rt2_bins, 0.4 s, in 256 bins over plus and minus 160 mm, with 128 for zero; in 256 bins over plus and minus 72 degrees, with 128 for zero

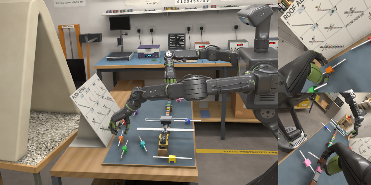R 454 -387 104, -1 1 -100, -11 99 1, 14, tips 15 32 123, 23 61 125, 7 62 124, -10 43 56, -22 42 51. L 687 172 64, 0 0 -100, -100 -6 0, 32, tips 15 -23 124, 24 -70 125, 6 -70 125, -10 -41 66, -21 -39 59. Base. Camera 378 1431 683, 15 -94 -31, -99 -14 -5

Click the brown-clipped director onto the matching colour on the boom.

0 144 82 121 128 128 119 254 128 128 128 128 128 128 128 128 128 128 128 128 128 128 128 128 128 128 128 128 128 170 128 128 128 128 128 128 128 128 128 128 128 128 128 128 128 128 128 128
